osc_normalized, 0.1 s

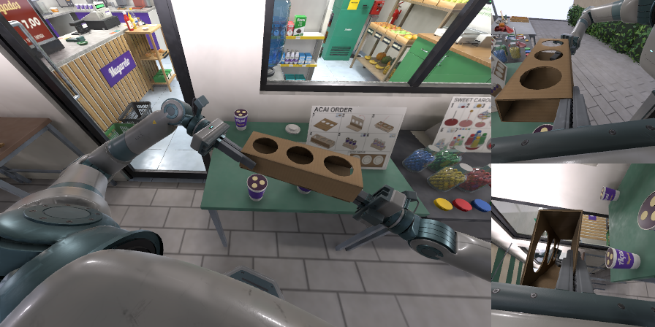R 470 -94 265, 34 94 1, 0 1 -100, 2. L 416 121 302, -10 -92 -37, -97 1 24, 2. Base. Head 21 50. Camera 126 28 670, 59 23 -77, 36 -93 0

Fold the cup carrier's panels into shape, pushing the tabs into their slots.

[-0.003, 0.001, 0.002, 0.000, 0.003, -0.003, 0.99, 0.004, 0.001, -0.022, 0.001, -0.072, 0.003, 1.00, 0.000, 0.000, 0.000, 0.000, 0.000]
